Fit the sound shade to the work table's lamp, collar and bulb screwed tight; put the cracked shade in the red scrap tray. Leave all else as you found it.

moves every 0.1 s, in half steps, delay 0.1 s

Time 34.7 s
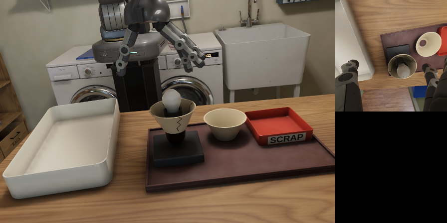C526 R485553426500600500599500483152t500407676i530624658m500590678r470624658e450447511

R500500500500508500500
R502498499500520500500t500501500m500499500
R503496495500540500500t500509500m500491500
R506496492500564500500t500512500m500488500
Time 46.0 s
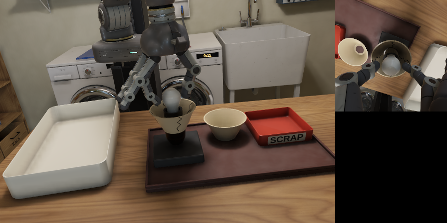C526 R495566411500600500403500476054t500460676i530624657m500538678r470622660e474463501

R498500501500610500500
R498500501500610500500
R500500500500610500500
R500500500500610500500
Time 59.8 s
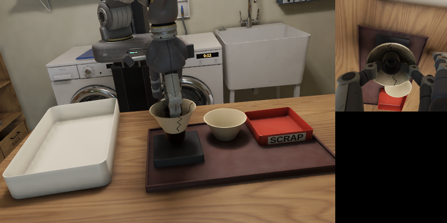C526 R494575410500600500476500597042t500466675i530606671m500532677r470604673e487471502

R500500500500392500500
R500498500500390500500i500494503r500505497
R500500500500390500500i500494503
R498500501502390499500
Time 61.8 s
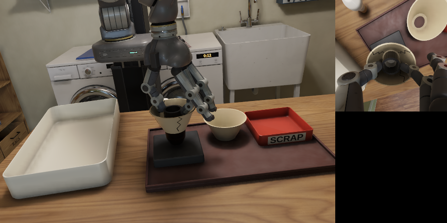C526 R494575410500600500594500465042t500466675i530594676m500532678r470607671e454465491

R500498500500396500500
R500498500500396500500
R500498500500396500500
R500498500500396500500
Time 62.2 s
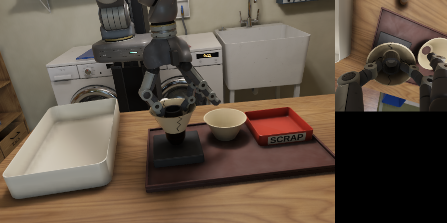C526 R494575410500600500590500543042t500466675i530594676m500532678r470607671e448466489

R500498500500396500500
R500498500500396500500
R500498500500404500500
R500498500500418500500t500511497m500482495
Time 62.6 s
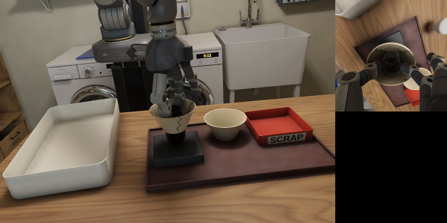C526 R494575410500600500533500594042t500466675i530594676m500532678r470607671e443468486

R500498500498446501500t500504499m500494499
R500498500498474501500t500499500m500501500
R500498500500492500500t500498500m500502500
Rt500498500m500502500
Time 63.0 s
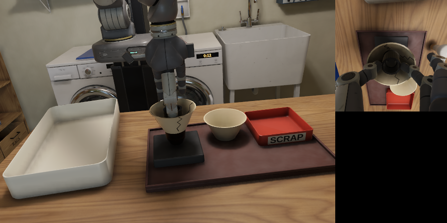C526 R494575410500600500499500600045t500465676i530594676m500533678r470607671e441469486

hold
hold
R500500500500530500500t500499500
R500502500500564500500i500514493r500508494
R500500500500586500500t500499500i500517491m500501500r500511492
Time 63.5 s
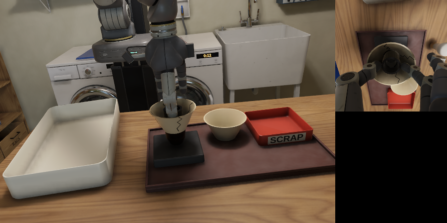C526 R494575410500600500508500600048t500463676i530594676m500535678r470607671e442469486

R501500502500598500500i500517490
R498500501500604500500i500512492r500509493
R500500503500604500500t500499500i500511492r500506495
R500500500500604500500i500509493r500505495
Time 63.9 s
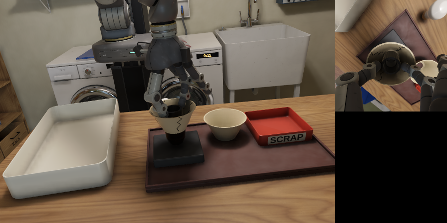C526 R494575410500600500572500570049t500463676i530614666m500535678r470618663e446467487

R500500500500604500500i500507494r500505496
R500500500500604500500r500505496
R500500500500604500500
R500500500500604500500
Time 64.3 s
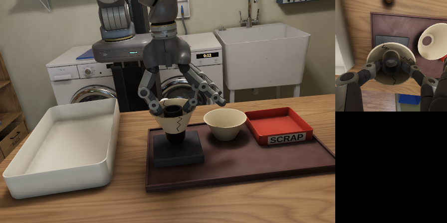C526 R494575410500600500600500497050t500462676i530623658m500536678r470622660e451466490

R500500500500604500500i500501499
R500500500500604500500
R498498501499604498500
R498500501499604498500
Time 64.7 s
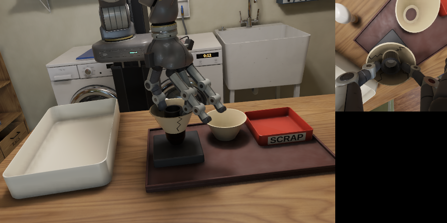C526 R494575410500600500568500426050t500462676i530624657m500536678r470625657e457465492

R500500503500604500500
R501500502500604500500
R502500499500606500500
R500500500500608500500
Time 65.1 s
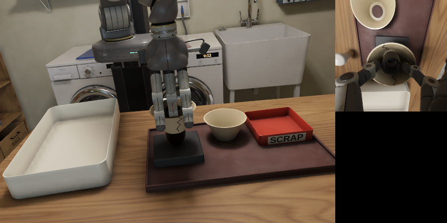C526 R495575410500600500494500400050t500462676i530625657m500536678r470625657e462464494

R500502500500608500500
R500502500500608500500
R498500501500608500500
R498498501500610500500
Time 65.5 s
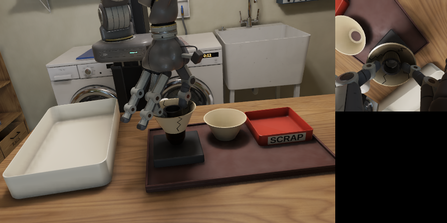C526 R495575410500600500422500437050t500462676i530625657m500536678r470625657e469465496

R500500500500610500500
R500500500498608501500
R500500500498608501500
R500500500500608500500
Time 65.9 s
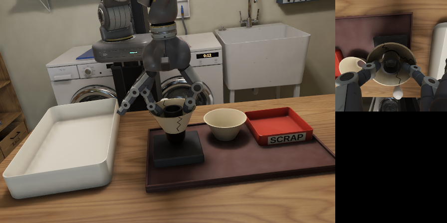C526 R494575410500600500401500516050t500462676i530625657m500536678r470625657e476466499

R500502500500608500500
R500502500500608500500
R500500500500606500500
R498500501500598500500
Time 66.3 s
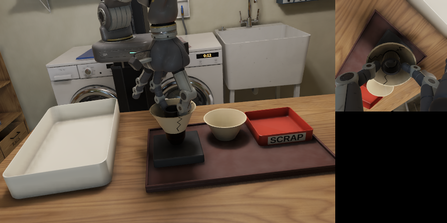C526 R495576410500600500446500584050t500462676i530625657m500536678r470625657e483469501

R500500500500584500500t500504500m500496500
R500500500500554500500t500510500m500495500
R500500500500524500500t500506500m500495500
Rt500501500m500499500
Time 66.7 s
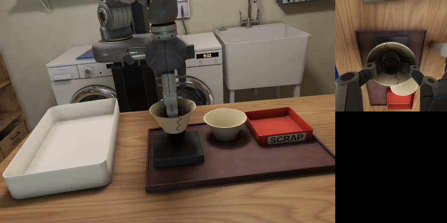C526 R495575410501600500504500600045t500465676i530625657m500533678r470625657e489472503

Rt500505498i500497503m500490497r500497502
Rt500511497i500493506m500481495r500494505
Rt500516495i500493506m500476492r500493506
R498500501500496500500i500492506r500492506
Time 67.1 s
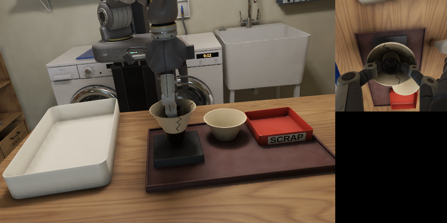C526 R495576410500600500507500600042t500466676i530622659m500532678r470622659e489472503

R498498501500470500500t500516496i500492506m500476493r500492506
R498498501500440500500i500492506r500492506
R497498500500414500500i500492505r500492505
R499498498500398500500i500492505r500492505
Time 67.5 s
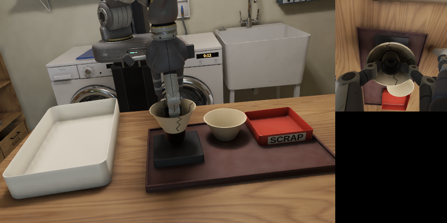C526 R495576410500600500484500599041t500466676i530612667m500531678r470612667e487470502

R499498498500392500500i500492505r500492505
R500498500500390500500i500492505r500492505
R500498500500390500500
R499498498500390500500
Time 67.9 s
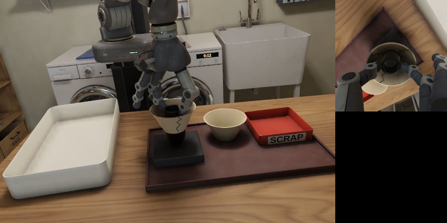C526 R495575411500600500418500557041t500466676i530602673m500531678r470603673e480467500

R499498498499392498500
R500498500499392498500
R500498500500390500500
R500498500500390500500
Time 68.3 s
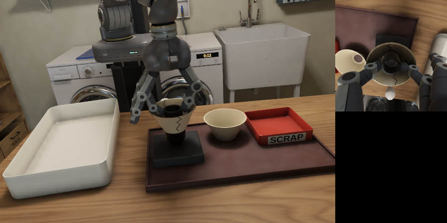C526 R494575411500600500403500477041t500466676i530599675m500531678r470599675e473465498

R500498500502390499500
R500498500502390499500
R502498499500392500500
R500498500500394500500
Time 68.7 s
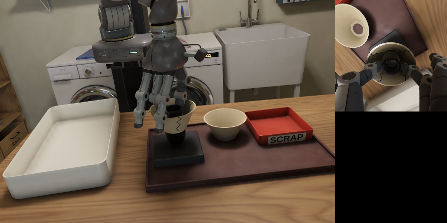C526 R494575410500600500453500412041t500466676i530599675m500531678r470599675e466464495

R500498500500396500500
R501498502500396500500
R501498502500394500500
R501498502503396500500
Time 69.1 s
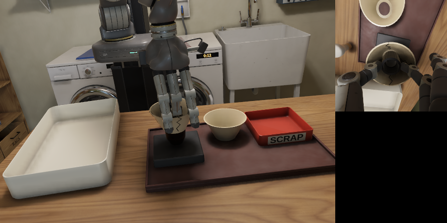C526 R494575410500600499531499405041t500466676i530599675m500531678r470599675e460464493

R501498502503396500500
R501498502500396500500
R501498502500396500500
R501498502500396500500
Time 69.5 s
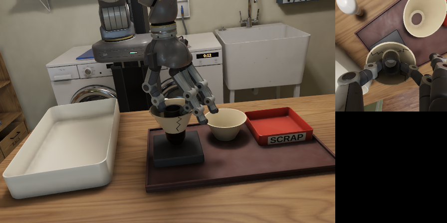C526 R494575410500600500590500456041t500466676i530599675m500531678r470599675e454465491

R501498502500396500500
R498498501500396500500
R498498501501396502500
R498498501500396500500
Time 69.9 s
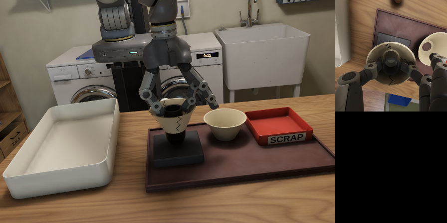C526 R495575410500600500594500533041t500466676i530599675m500531678r470599675e449466489

R498498501500396500500
R498498501498396501500
R500498500498404501500
R498498501500418500500t500512497m500482495
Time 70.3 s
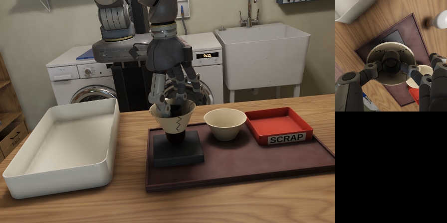C526 R495575410500600500542500591041t500466676i530599675m500531678r470599675e444468487

R500498500500448500500t500504499m500494499
R500498500500476500500t500499500m500501500
R500498500500492500500t500498500m500502500
Rt500497500m500503500
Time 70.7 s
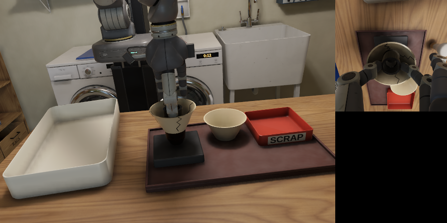C526 R495575410500600500500500600044t500465676i530599675m500532678r470599675e442469485

Rt500497500
R498500501
R498500501500504500500t500499500i500511494m500501500r500510494
R499500498500530500500i500518489r500515491
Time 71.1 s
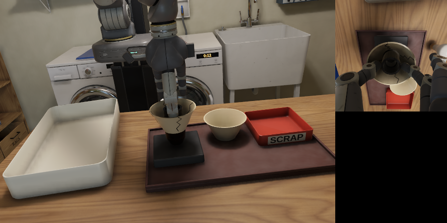C526 R495575411500600500500500600050t500462676i530600675m500535679r470599675e442469485

R500500500500560500500i500517488r500519487
R501500502500582500500i500510492
R500500500500594500500i500509492r500509492
R500500500500600500500i500508493r500506494
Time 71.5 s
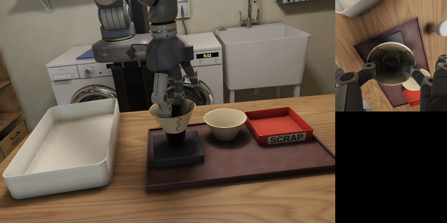C526 R495575410500600500547500588050t500462676i530615665m500535679r470619662e444468486

R500500500500602500500r500505496
R498500501500604500500i500507494
R498498501500604500500i500507494
R500500500500604500500i500507494
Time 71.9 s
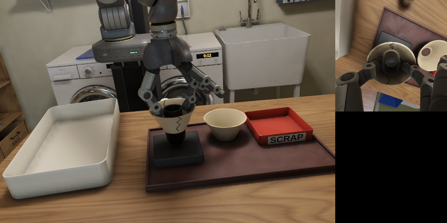C526 R494575410500600500596500529050t500462676i530619662m500535679r470625657e449467489

R500500500500606500500
R500500500500604500500
R500500500500604500500
R500500500500604500500
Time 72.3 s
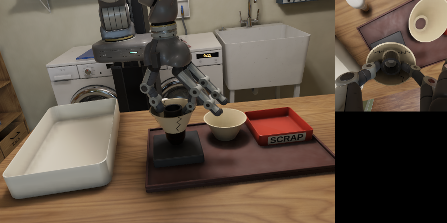C526 R494575410500600500587500451050t500462676i530625657m500535679r470625657e454465491

R500500500500604500500
R498500501500604500500
R498500501500604500500
R501500502500604500500
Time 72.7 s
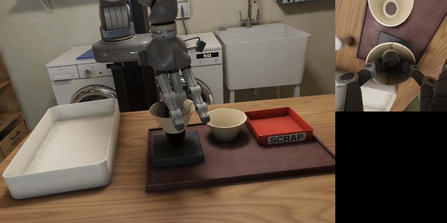C526 R494575410500600500526500403050t500462676i530625657m500535679r470625657e460465493

R501500502500604500500
R500500500500606500500
R498500501500608500500
R500500500500610500500
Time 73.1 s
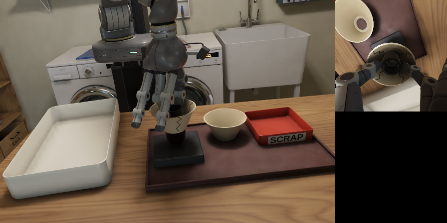C526 R494575410500600500447500415050t500462676i530625657m500535679r470625657e466464495

R500500500498610501500
R500500500498608501500
R500500500500608500500
R500500500500610500500
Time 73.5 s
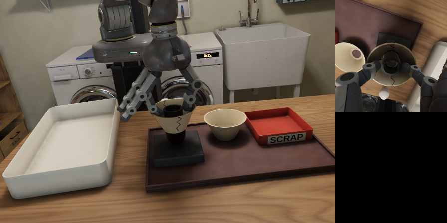C526 R494575410500600500402500483050t500462676i530625657m500535679r470625657e472465498

R500500500500608500500
R500502500500608500500e526508509
R498502501500608500500
R498500501500610500500
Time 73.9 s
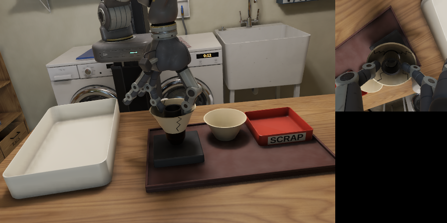C526 R495575410500600500421500562050t500462676i530625657m500535679r470625657e479467500

R500500500498608501500
R500500500498598501500
R500500500500586500500t500504500m500496500
R500500500500556500500t500505500m500494500
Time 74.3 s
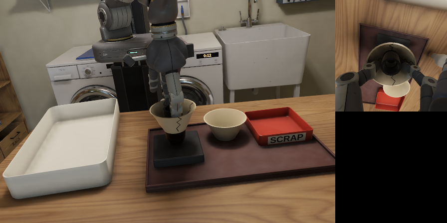C526 R495575410500600500488500599050t500462676i530625657m500535679r470625657e486470502

R500500500500526500500t500505500m500494500
R500500500500508500500t500502500m500496499
Rt500507498i500497502m500487496r500498502
Rt500513496i500493506m500479493r500494505
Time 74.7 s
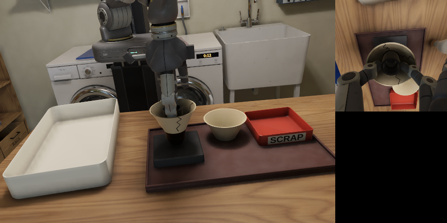C526 R495575410500600500508500600044t500465676i530625657m500532679r470625657e489471503

Rt500516495i500493506m500476492r500491508
R498498501500496500500i500492506r500492507
R498498501500474500500t500516496i500492506m500475492r500492506
R500498500500444500500i500492506r500492505
